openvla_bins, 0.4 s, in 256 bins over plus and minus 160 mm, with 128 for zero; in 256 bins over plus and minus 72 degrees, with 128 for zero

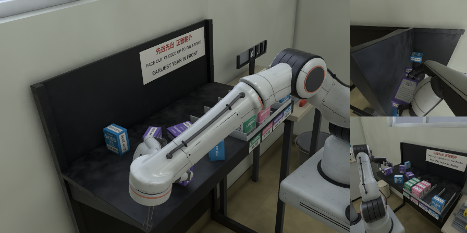R -3 147 964, 59 13 79, -75 -26 60, 81, tips 22 15 177, 34 118 178, 9 118 178, -14 59 87, -30 57 78. Base. Camera 651, -8 -87 -48

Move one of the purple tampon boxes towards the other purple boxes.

128 127 129 128 128 128 123 128 128 128 128 128 128 128 128 128 128 128 127 127 128 127 128 128 128
